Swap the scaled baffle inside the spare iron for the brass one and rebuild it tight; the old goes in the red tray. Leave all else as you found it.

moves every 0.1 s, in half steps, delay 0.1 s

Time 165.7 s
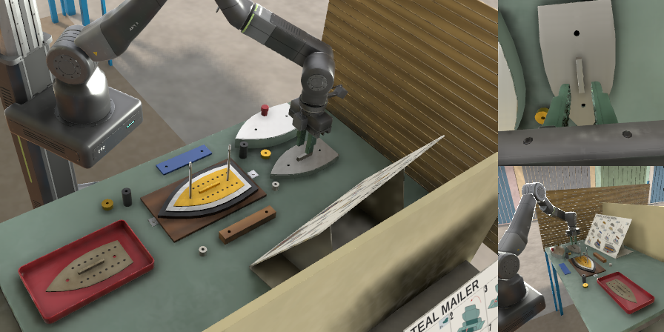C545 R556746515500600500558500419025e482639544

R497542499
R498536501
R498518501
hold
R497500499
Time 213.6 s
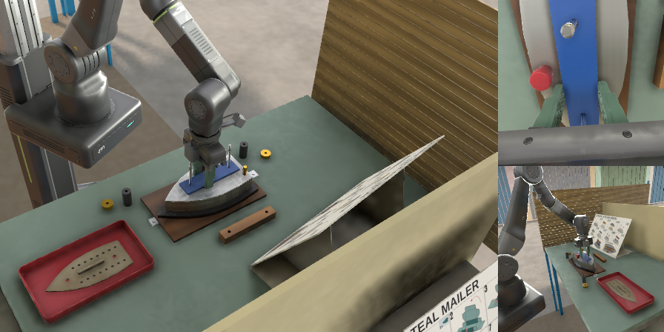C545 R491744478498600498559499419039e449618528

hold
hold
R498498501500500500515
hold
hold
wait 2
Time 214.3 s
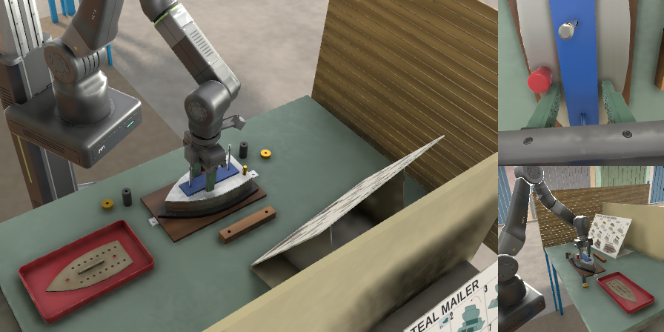C545 R491744478498600498559499419054e449618527

hold
R499496503
R499480503
R498458501
R498432501
R498414501
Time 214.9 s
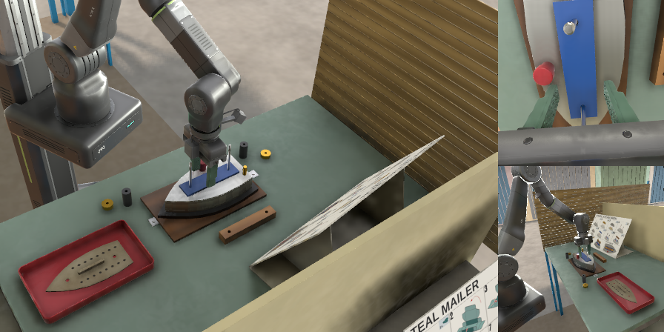C545 R491736478498600498559499419054e445615530

R499406503
R502410508
R520428533
R540448562502500499500
R554474584
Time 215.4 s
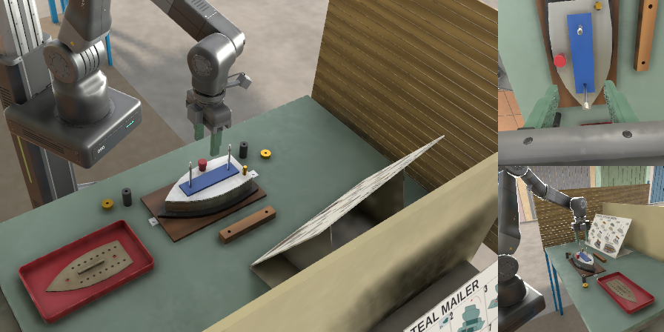C545 R495715485499600498559499419054e436610539

R556498592
R556522590502500499500
R552542583
R546562573
R540578562502500499500
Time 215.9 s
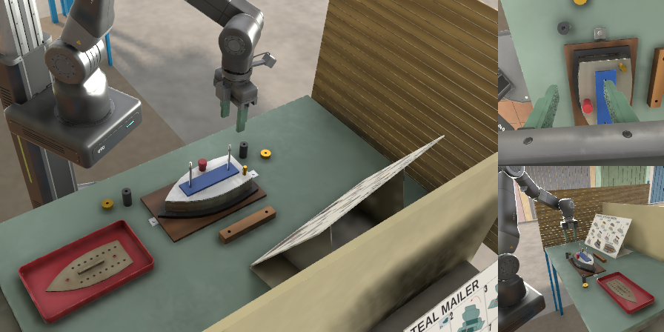C545 R509722508499600498558499419054e443612546

R534588554
R526590545503500496500
R516572530
R509550516
R502526508
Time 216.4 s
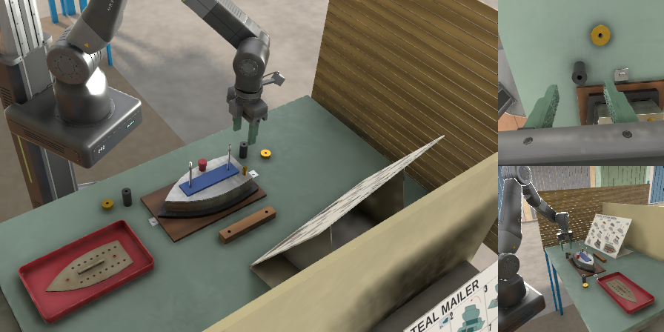C545 R516743518500600499558500419054e457618547

hold
hold
hold
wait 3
R499498498
hold
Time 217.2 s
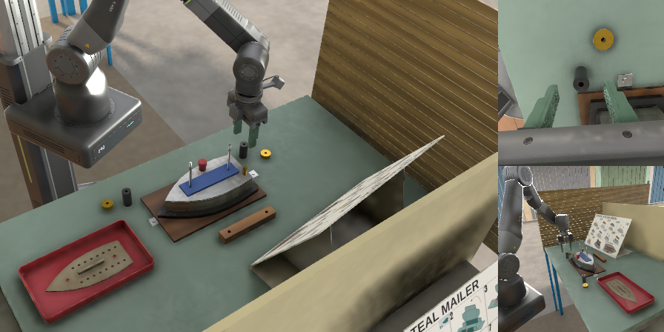C545 R516744519500600500558500419054e458619547

hold
hold
R496520500500500500484
R496540500
R498546501
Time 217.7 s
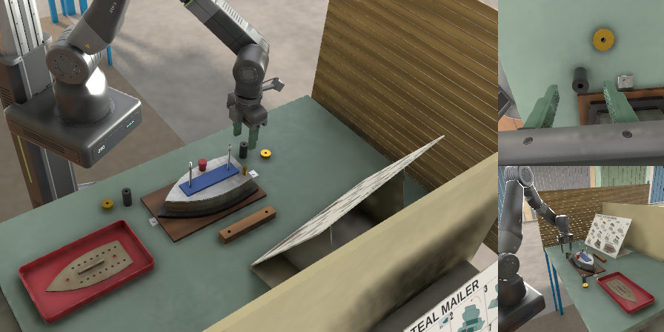C545 R516748518500600500558500419054e461621546

R498540501
R498524501
hold
hold
hold
hold
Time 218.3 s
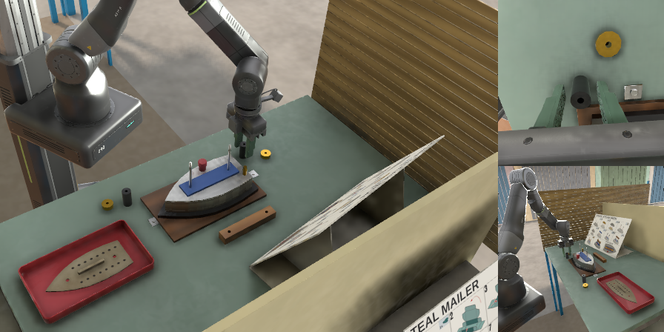C545 R516754518500600500558500419038e465623546

R497498499500500500462
hold
hold
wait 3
R498490501
R498476501
